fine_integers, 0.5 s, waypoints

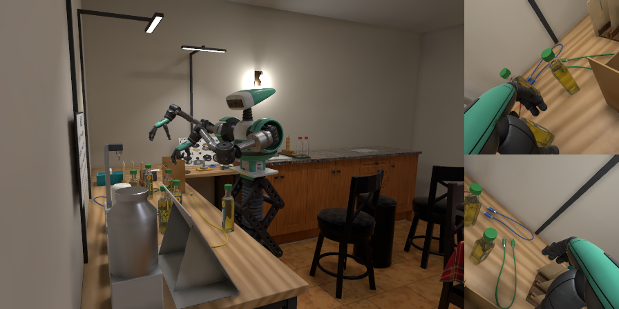R 440 -384 356, 1 0 -100, 100 -5 1, 96, tips 15 -12 123, 21 106 124, 4 106 125, -13 107 122, -28 104 102. L 395 -143 235, 2 -5 -100, -95 31 -4, 54, tips 15 -12 124, 24 -81 125, 6 -81 125, -10 -40 66, -21 -39 59. Base. Camera 1061 1546 547, -51 -85 -15, -86 52 1
43953,-38401,35641,22694,21686,87,9600,1495,-1203,12307,2110,10565,12424,395,10633,12532,-1254,10668,12163,-2815,10436,10223,39484,-14282,23495,18331,-25379,866,5415,1503,-1221,12448,2404,-8127,12537,612,-8145,12531,-961,-4024,6610,-2113,-3887,5929,0,0,0

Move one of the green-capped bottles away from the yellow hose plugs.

43910,-38139,35748,22675,21665,52,9600,1492,-1200,12307,2113,10562,12425,393,10631,12533,-1256,10666,12164,-2816,10434,10224,39448,-14058,23541,18320,-25364,913,5430,1508,-1207,12448,2401,-8145,12538,608,-8152,12528,-964,-4034,6562,-2138,-3931,5891,926,11337,-545
